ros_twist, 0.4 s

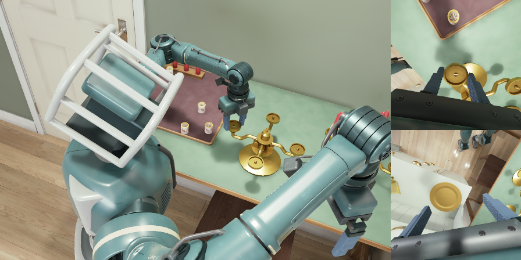R 372 -305 473, 0 0 -100, 0 100 0, 110. L 413 269 134, 2 -1 -100, 97 25 2, 49. Base. Camera 58 -603 1040, 17 68 -71, 98 -20 4

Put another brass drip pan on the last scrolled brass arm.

right_twist: {linear: {x: 0.000, y: 0.000, z: 0.000}, angular: {x: 0.00, y: 0.00, z: 0.00}}
right_gripper: {position: 0.110}
left_twist: {linear: {x: 0.000, y: 0.000, z: -0.036}, angular: {x: 0.00, y: 0.00, z: 0.00}}
left_gripper: {position: 0.044}
cmd_vel: {linear: {x: 0.000, y: 0.000}, angular: {z: 0.000}}
